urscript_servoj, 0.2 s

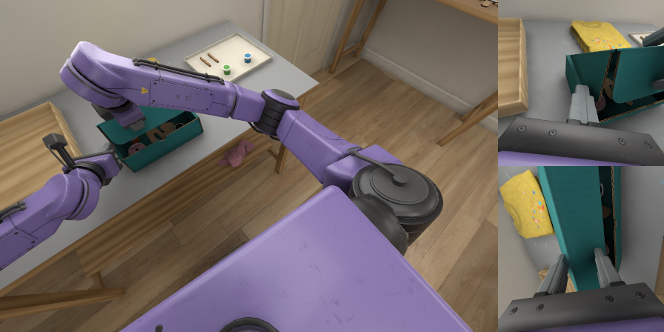R joints 72 10 121 93 -4 131 101, 564 19 159, 49 4 -87, -87 -8 -49, 46. L joints 88 56 78 126 5 60 63, 563 115 93, 82 -28 -49, -32 -95 0, 0. Torso joints 657. Base. Camera 102 -35 554, 40 -26 -88, -55 -84 0
servoj([1.2480, 0.1726, 2.1151, 1.6182, -0.0761, 2.2783, 1.7543]) # right
rq_move(130) # right
servoj([1.5404, 0.9835, 1.3585, 2.1942, 0.0801, 1.0559, 1.1035]) # left
rq_move(255) # left
set_torso([0.657])
set_base([0.000, 0.000, 0.0000])

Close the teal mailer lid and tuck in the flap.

servoj([1.1800, 0.1889, 2.1090, 1.6462, -0.0993, 2.2264, 1.7848]) # right
rq_move(132) # right
servoj([1.5403, 0.9801, 1.3551, 2.1891, 0.0926, 1.0537, 1.0975]) # left
set_base([0.000, 0.000, -0.0005])
